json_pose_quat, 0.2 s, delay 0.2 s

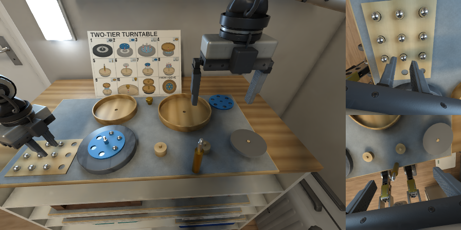R 384 -123 238, 0 0 -100, 0 -100 0, 110. L 411 358 55, 0 0 -100, 95 -30 0, 27. Base. Camera 124 -4 422, 75 -4 -66, -5 -100 0
{"right": {"position": [0.384, -0.123, 0.238], "rotation": [0.001, -1.000, 0.001, 0.000], "gripper": 0.110}, "left": {"position": [0.411, 0.358, 0.055], "rotation": [0.002, 0.806, 0.592, -0.001], "gripper": 0.027}, "base": [0.000, 0.000, 0.000]}

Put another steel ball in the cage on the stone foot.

{"right": {"position": [0.384, -0.124, 0.238]}, "left": {"position": [0.411, 0.358, 0.050], "rotation": [0.001, 0.806, 0.592, 0.000]}}
